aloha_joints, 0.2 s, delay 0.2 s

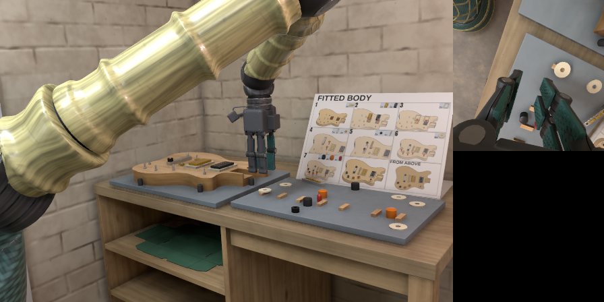R joints 140 49 36 108 -63 -70 -47, 697 -332 1001, 1 1 -100, 100 -6 1, 30. Torso joints 571. Camera -277 -815 1257, 84 51 -20, 50 -86 -6
[2.451, 0.858, 0.623, 1.893, -1.105, -1.222, -0.826, 0.27, 0.571]

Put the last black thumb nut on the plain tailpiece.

[2.465, 0.990, 0.637, 1.908, -1.176, -1.313, -1.378, 0.27, 0.572]
